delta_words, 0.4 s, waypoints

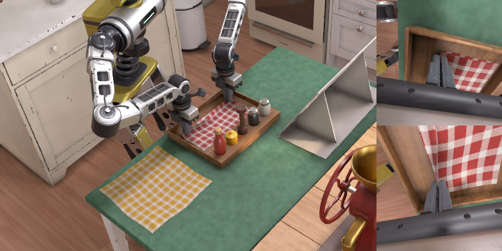R -164 1290 1409, 0 100 0, 72 0 -70, 2. L -4 1290 1572, 1 100 0, 72 0 -69, 2. Base. Camera 1320, -8 67 74, 99 12 0

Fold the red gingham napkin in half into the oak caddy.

R right 0 open 10 L right 0 tipaway 0 open 10 B500500500
